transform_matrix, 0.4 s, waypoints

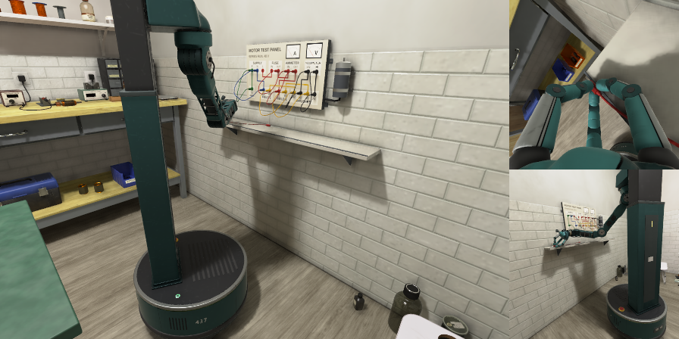R 233 636 819, -22 73 -65, 44 -52 -73, 8, tips 0 -10 151, 11 6 152, -12 7 153. Base. Camera -40 -1054 1133, 30 88 -37, 95 -32 1
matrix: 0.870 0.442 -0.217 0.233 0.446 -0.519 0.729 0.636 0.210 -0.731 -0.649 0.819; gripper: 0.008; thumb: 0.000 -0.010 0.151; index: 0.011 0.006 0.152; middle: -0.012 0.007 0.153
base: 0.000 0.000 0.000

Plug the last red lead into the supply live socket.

matrix: 0.821 0.560 0.115 0.241 0.247 -0.529 0.812 0.627 0.515 -0.638 -0.572 0.905; gripper: 0.000; thumb: 0.000 -0.006 0.149; index: 0.000 0.001 0.146; middle: 0.000 0.000 0.146
